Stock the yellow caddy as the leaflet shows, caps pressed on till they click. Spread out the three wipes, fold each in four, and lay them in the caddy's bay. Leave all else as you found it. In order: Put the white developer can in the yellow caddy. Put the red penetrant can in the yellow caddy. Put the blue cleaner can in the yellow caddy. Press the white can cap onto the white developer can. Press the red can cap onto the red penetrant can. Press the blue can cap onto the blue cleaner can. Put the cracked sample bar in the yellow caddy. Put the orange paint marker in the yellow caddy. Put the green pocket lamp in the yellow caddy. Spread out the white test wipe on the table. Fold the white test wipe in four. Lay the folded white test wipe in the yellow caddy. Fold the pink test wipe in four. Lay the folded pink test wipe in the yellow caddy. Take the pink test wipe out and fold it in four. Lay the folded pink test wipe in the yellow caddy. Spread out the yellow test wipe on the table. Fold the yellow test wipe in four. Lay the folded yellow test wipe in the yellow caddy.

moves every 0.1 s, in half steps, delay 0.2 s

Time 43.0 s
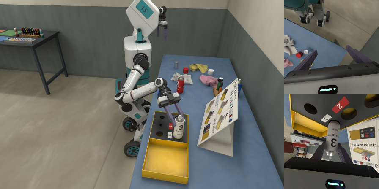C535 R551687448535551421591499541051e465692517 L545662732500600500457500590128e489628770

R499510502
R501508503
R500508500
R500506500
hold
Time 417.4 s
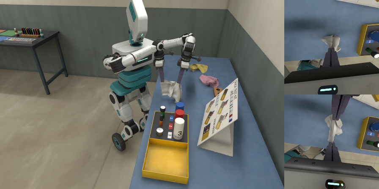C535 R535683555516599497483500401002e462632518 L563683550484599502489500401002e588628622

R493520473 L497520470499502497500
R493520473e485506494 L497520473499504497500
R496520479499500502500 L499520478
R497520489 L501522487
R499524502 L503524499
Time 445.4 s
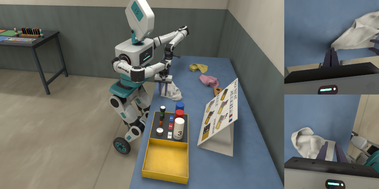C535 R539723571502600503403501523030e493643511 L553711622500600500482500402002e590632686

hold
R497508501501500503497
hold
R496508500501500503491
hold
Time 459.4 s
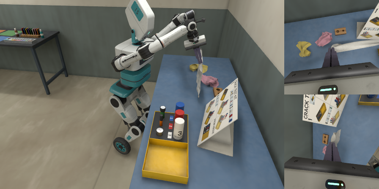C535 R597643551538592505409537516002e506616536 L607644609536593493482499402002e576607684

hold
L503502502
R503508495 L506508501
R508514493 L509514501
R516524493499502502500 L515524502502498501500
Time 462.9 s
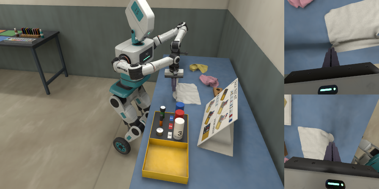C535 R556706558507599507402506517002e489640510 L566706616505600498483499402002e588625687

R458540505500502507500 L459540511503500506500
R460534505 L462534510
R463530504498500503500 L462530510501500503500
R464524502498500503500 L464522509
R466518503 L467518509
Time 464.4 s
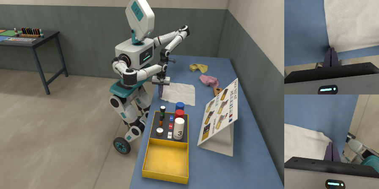C535 R533721563501600505402500517002e481645505 L544721620500600499483499402002e589629675

hold
hold
R498494499
R500484500
R503474502
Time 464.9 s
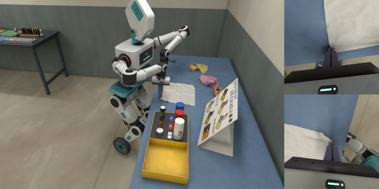C535 R533721563501600506402500517002e481645505 L544721620500600499483499402002e589629675

R506468501e505476507
R506466501
R505466503
R505466503
R505466503
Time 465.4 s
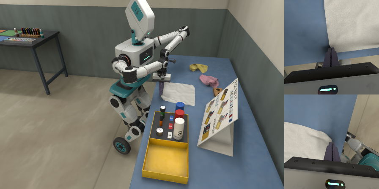C535 R535713563501600506402500517002e481640506 L544722621500600499483499402002e589629675

R506474501
R504482500
hold
hold
hold
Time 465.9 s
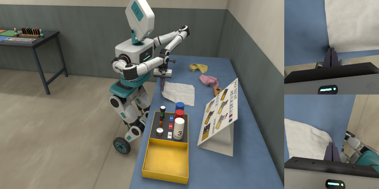C535 R536706564501600506402500517002e482638507 L544721620500600499483499402002e589629675

R499500497499500502540
hold
hold
hold
hold
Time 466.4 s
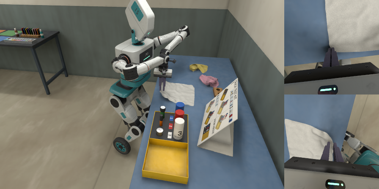C535 R536706564500600506402499517036e482638507 L544722621500600500483500402002e589629675

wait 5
R499500502
hold
hold
hold
L500500500500500500528
hold
hold
hold
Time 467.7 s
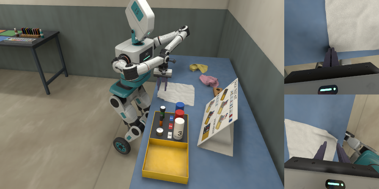C535 R536706564500600505402499517042e482638507 L544722621500600500483500402002e589629675

hold
hold
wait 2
L500492500
L500484500500500500507e494484506
L500474500
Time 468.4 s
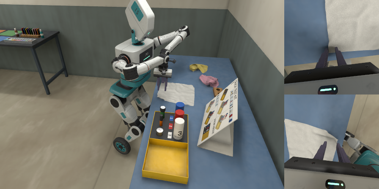C535 R536706564500600505402499517042e482638507 L544722621500600500483500402030e589628675

L500468500502500501512
R504500498 L504464498500504500500
R507500495 L509466496500508500500
R516502493 L519476495500516500500
R527504490498502499500 L530486492500524500500
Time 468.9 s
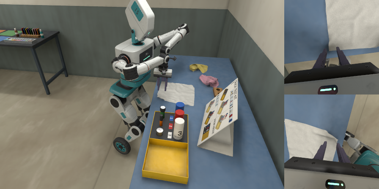C535 R536706564500600505402499517042e483638507 L544713621500600500480500402042e587624679

R534504485 L536494491500528500500
R538502483 L539498488500532500500
R538504483 L541500489498536499500
R540504484 L544502488498536499500
R540504484 L544502488499534497500
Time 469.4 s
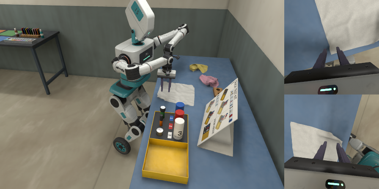C535 R545707560501600505402500518042e487639509 L553710618500600500456500410042e589628683

R540504484 L542500487499534497500
R540504484498502499500 L542500487498536499500
R540504484e521498512 L542500487500536500500
R540504484e519498511 L542500487500536500500
R541502482e521500512 L542500487498536499500
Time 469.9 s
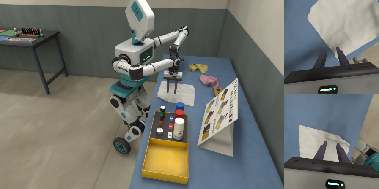C535 R555708556500600504402500519042e493640512 L565711615500600499429499430042e591633686

R540504484 L544500488498536499500
R540504484500502500500 L542502487498534499500
R538504483 L542502487498534499500
R540504484 L542500487499536497500
R540504484 L542500487499536497500
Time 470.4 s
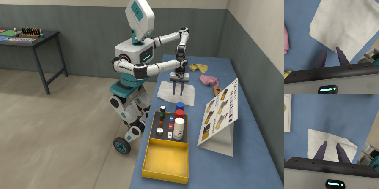C535 R566709551500600504402499520042e499641516 L577711612499600498409499458042e592637686

R540502484 L542500487498536499500e500504496
R540502484498502499500 L542500487498536499500
R540504484 L541500489498536499500
R540506484 L541502489498536499500
R538506483 L542502487498534499500
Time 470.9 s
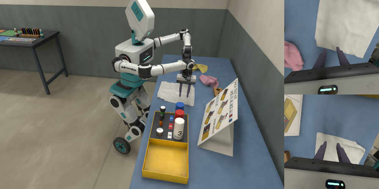C535 R577710547500600504402499521042e507643521 L588711608499600497400499491042e593639685

R534506485 L539504488501530498500
R530508488 L533506491501524498500
R526514492 L526512495498516499500
R522518494 L521518496498508499500
R516520496 L516522496
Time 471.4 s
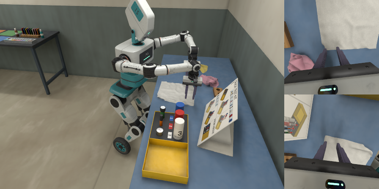C535 R587712543500600504402499521042e513646527 L599712605499600497402499519042e593642682

R514522496498502499500 L514522496
R514520496 L513520498
R513518498 L510516499
R507512500 L507512500
R503508499 L505508499
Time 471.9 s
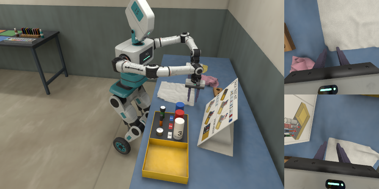C535 R591718542500600503402500521042e516649531 L603718605499600496402500521042e594645681

hold
hold
hold
R500502500 L500502500
R500504500 L500506500
R498508499 L499510497
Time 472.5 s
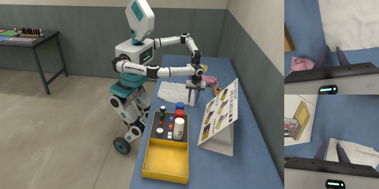C535 R592719542501600503402500521042e517650531 L604719604499600496402500521042e594645681

R497512498 L499510497
R497512498 L500510496
R497512498 L500512496
R497512498 L499512497
R497512498 L499512497
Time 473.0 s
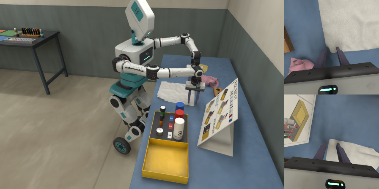C535 R591722542501600503402500521042e516651530 L604722604499600496402500521042e594647680

R498508499 L499508497
R498506499 L500504500
L500506500
hold
R500506500
hold
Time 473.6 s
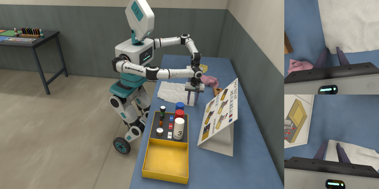C535 R591723541501600503402500522042e516652529 L604723603499600496402500521042e594647680

R500506500500498500489 L500506500500500500489
hold
hold
hold
hold
hold
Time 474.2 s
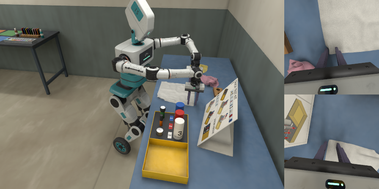C535 R590723541500600503402500521031e516652529 L603723603499600497402500521031e594647679

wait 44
R502506501501500498490 L502506501500500500490
hold
hold
R502506501500500500500
hold
R502506501500500500497
